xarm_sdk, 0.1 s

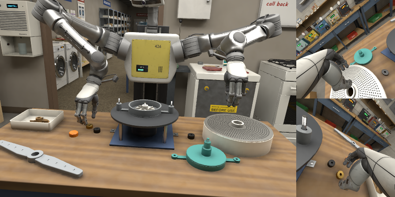R 532 -232 864, 0 0 -100, 94 -35 0, 51, tips 13 18 134, 26 85 135, 7 85 135, -11 43 71. L 581 324 993, 0 0 -100, -100 0 0, 39, tips 14 -23 134, 26 -78 135, 7 -78 135, -11 -43 71. Base. Camera 1382 57 1245, -95 -5 -31, -6 100 4
right.set_servo_cartesian([531.8, -232.5, 864.4, -179.7, 0.1, 69.7])
right.set_gripper_position(418)
right.move_thumb(13.2, 17.5, 133.6)
right.move_index(25.6, 84.7, 135.4)
right.move_middle(6.9, 84.7, 135.3)
right.move_ring(-10.8, 43.4, 71.1)
left.set_servo_cartesian([580.7, 324.5, 993.5, 179.8, 0.0, -89.8])
left.set_gripper_position(318)
left.move_thumb(14.1, -23.2, 134.0)
left.move_index(25.6, -78.3, 135.2)
left.move_middle(6.7, -78.1, 135.3)
left.move_ring(-10.7, -43.4, 71.3)
base.move(0.0, 0.0, 0.0)

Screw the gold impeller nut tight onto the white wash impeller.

right.set_servo_cartesian([531.9, -232.4, 859.7, -179.7, 0.1, 69.7])
right.set_gripper_position(389)
right.move_thumb(13.2, 20.5, 134.6)
right.move_index(25.6, 80.7, 135.4)
right.move_middle(6.9, 81.7, 135.3)
right.move_ring(-10.9, 43.4, 71.2)
left.set_servo_cartesian([580.6, 324.2, 993.6, 179.8, 0.0, -89.8])
left.set_gripper_position(319)
left.move_thumb(13.7, -23.6, 134.0)
left.move_ring(-10.3, -43.0, 71.3)
base.move(0.1, 0.1, 0.0)
